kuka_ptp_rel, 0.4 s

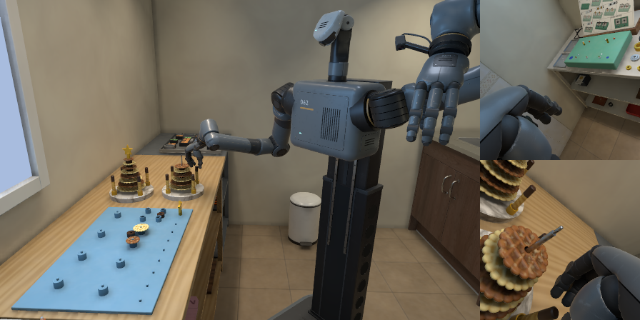R joints -26 27 19 125 -7 -96 55, 288 -566 118, -21 -11 -97, 30 -95 4, 28, tips 17 23 124, 25 68 125, 6 68 125, -13 40 64. L joints 80 139 -62 114 -71 72 -160, 393 441 476, 0 0 -100, -94 -34 0, 96, tips 17 13 122, 29 -106 123, 6 -107 125, -18 -107 121. Torso joints 740. Base. Camera 1006 690 596, -59 -75 -30, -79 61 1

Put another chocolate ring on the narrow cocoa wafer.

R: PTP_REL {A1 -0.56, A2 1.40, A3 2.93, A4 3.83, A5 3.56, A6 -2.14, A7 -2.11}
R: GRIP(29.2)
R: SET_ring({ring_x 0.1, ring_y 0.1, ring_z 1.5})
L: PTP_REL {A1 -0.06, A2 -0.18, A3 0.13, A4 -0.10, A5 -0.06, A6 0.09, A7 0.10}
